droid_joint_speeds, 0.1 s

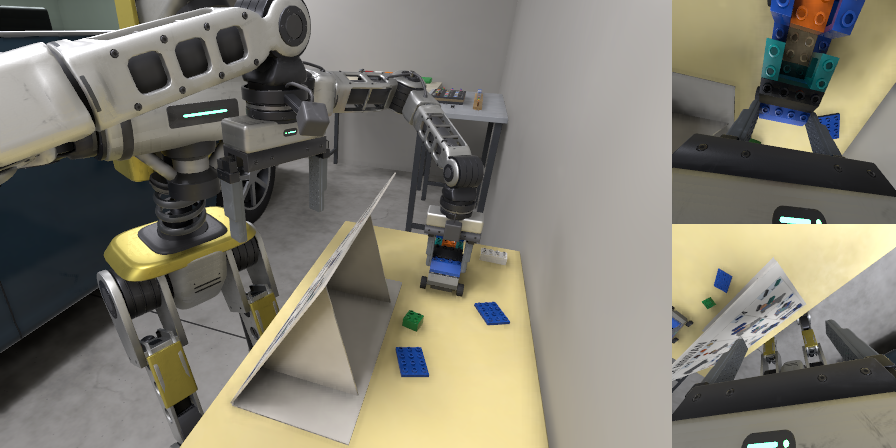R joints 100 22 -76 111 -75 103 -88, 338 -37 321, 0 0 -100, 0 -100 0, 110. L joints 83 80 -106 108 82 -69 147, 359 390 74, 0 -1 -100, 90 44 0, 62. Torso joints 411. Base. Camera 690 -303 532, -62 64 -45, 71 70 3

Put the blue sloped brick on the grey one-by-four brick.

[0.00, 0.04, 0.02, 0.06, 0.01, 0.00, 0.02, 0.00, 0.07, 0.07, 0.07, 0.13, 0.01, -0.14, 0.05, 0.54, 0.000, 0.000, 0.000, 0.00]
